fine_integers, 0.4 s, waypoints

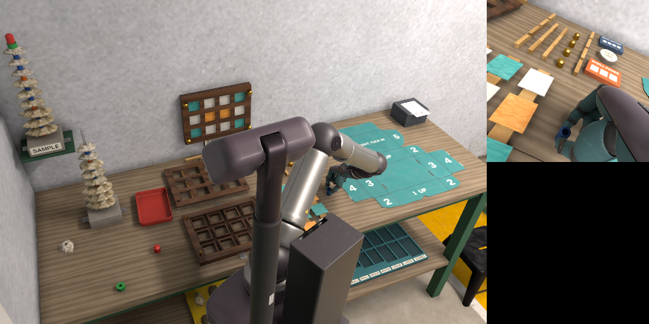R 243 -504 25, 10 29 -95, 94 -35 0, 2, tips 15 35 124, 16 60 125, 7 44 66, -10 41 58, -21 40 53. Base. Camera -425 540 1152, 57 -52 -64, -67 -74 1
24342,-50383,2546,-24108,-16794,-3770,181,1546,3525,12395,1557,6001,12520,686,4410,6626,-997,4061,5825,-2147,4001,5270,0,0,0

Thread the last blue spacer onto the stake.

25658,-48336,6161,-24109,-16793,-3768,0,1615,4789,11967,1748,4781,12079,686,4410,6326,-1003,4099,5675,-2147,4101,5170,0,0,0
